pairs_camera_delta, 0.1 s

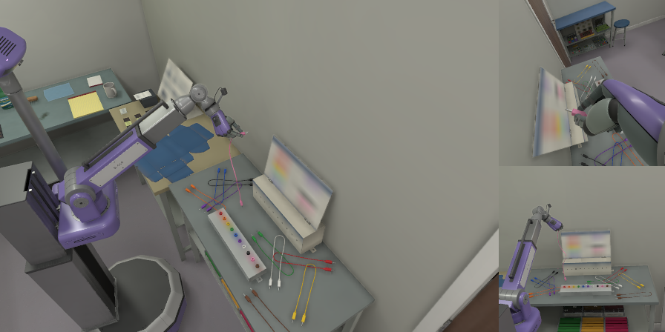R -39 -142 1410, 69 23 68, 7 92 -39, 0, tips 16 43 121, 17 65 123, 7 33 70, -8 29 64, -17 31 56. Base. Camera 1392, -3 -71 -70

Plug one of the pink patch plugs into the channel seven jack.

position x=+12 y=+47 z=+22 rotation rx=-4.0 ry=-3.3 rz=-2.2 thumb thumb_x=+4 thumb_y=+17 thumb_z=-8 index index_x=+2 index_y=-19 index_z=-5 middle middle_x=+0 middle_y=+0 middle_z=-1 ring ring_x=+0 ring_y=+0 ring_z=-1 little little_x=+1 little_y=+0 little_z=+1 | base forward=+0 left=+0 turn_left=+0.0
